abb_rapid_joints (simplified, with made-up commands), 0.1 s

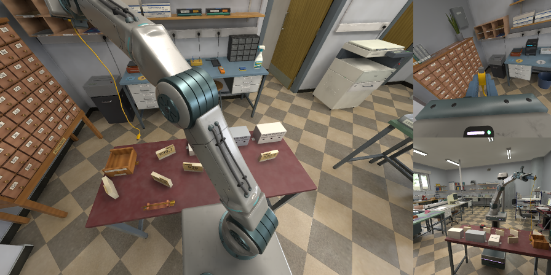R joints -37 31 5 43 -4 31 14, 653 490 729, 74 62 -25, 58 -78 -22, 16. Torso joints 595. Base. Head -9 49. Camera 1 139 804, 65 -10 -75, -15 -99 0
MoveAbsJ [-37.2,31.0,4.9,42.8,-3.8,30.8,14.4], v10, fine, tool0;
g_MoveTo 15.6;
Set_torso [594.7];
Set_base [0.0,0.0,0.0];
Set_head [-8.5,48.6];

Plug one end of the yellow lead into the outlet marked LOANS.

g_MoveTo 0.2;
Set_base [0.2,0.0,0.0];
